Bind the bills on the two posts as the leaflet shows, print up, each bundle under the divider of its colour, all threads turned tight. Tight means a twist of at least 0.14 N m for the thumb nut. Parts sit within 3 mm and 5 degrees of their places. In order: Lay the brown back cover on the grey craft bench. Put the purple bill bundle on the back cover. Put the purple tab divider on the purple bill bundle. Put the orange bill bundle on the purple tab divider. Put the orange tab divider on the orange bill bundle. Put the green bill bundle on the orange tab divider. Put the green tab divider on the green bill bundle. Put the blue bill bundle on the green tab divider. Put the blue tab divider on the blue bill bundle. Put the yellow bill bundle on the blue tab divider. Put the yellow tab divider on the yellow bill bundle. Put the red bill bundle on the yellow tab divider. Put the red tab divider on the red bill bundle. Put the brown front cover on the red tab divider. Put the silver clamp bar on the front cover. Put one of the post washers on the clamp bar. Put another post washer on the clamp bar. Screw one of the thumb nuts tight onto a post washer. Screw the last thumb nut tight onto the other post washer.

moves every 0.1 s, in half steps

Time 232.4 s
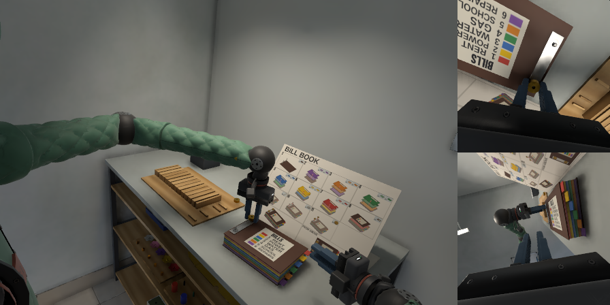C521 R567617396448507585505600495014e580584227 L534637452500600500416500554022e413579491

hold
hold
L497496499500502500512
hold
hold
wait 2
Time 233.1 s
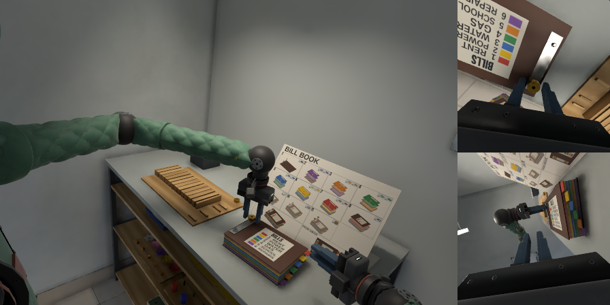C521 R567617396448507585505600495014e580584227 L534637452500600500416500555034e413579490

L498488501
L497476503
L493464520500494500500
L489464538500486500500
L484480566499476498500
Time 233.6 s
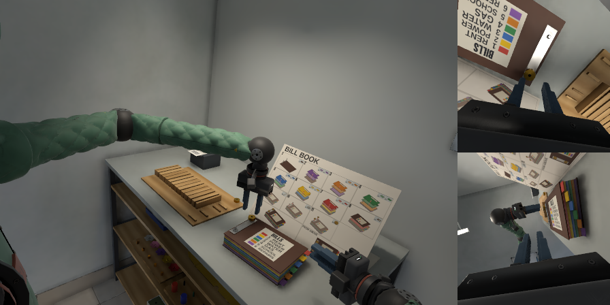C521 R567617396448507585505600495014e580584227 L533631458500600500413500549034e412577491

L479502587502468499500
L475514599502464499500
L476514596500466500500
L478512596500466500500
L478512596502464499500
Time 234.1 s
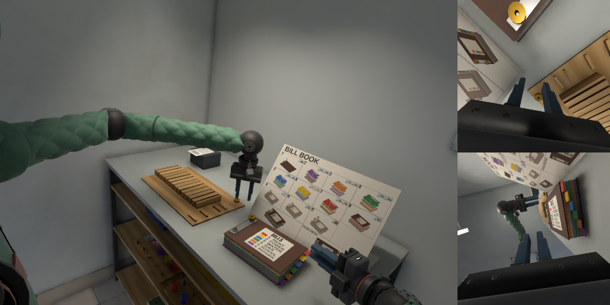C521 R567617396448507585505600495014e580584227 L528634484500600500402500519034e402578494

L477512588502468499500
L481510574500474500500
L484506555500480500500
L491504533502488499500
L495500515502494499500
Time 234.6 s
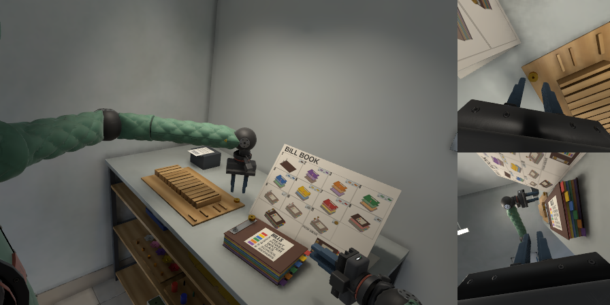C521 R567617396448507585505600495014e580584226 L524637499500600500400500500034e397579495

hold
hold
hold
L498508501
L500520500
L499524498500502500500
